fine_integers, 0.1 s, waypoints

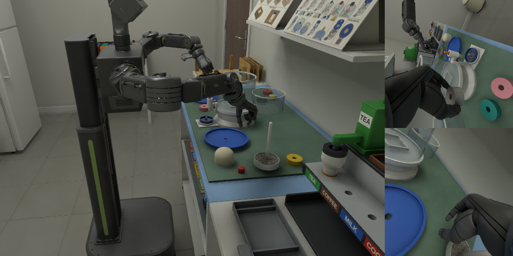R 502 -256 130, 0 0 -100, 95 32 0, 9, tips 13 24 105, 13 55 105, 6 36 62, -8 34 55, -18 34 49. L 446 198 184, 47 1 -88, -1 100 1, 19, tips 12 -17 104, 13 -61 105, 5 -37 53, -8 -34 48, -18 -34 44. Base. Camera 173 -1239 603, 12 89 -43, 99 -13 -1
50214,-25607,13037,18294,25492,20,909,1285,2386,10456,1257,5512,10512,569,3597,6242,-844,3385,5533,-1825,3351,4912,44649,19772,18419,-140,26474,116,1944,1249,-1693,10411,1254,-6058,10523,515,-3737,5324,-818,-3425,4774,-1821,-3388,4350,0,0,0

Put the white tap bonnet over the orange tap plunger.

50309,-25647,13112,18410,25467,53,942,1286,2328,10457,1251,5494,10507,561,3619,6166,-848,3382,5518,-1807,3352,4918,43930,14891,19820,559,26511,-150,506,1362,-3167,10127,1385,-4605,10206,516,-3745,5325,-823,-3436,4749,-1794,-3392,4351,-11,14,1
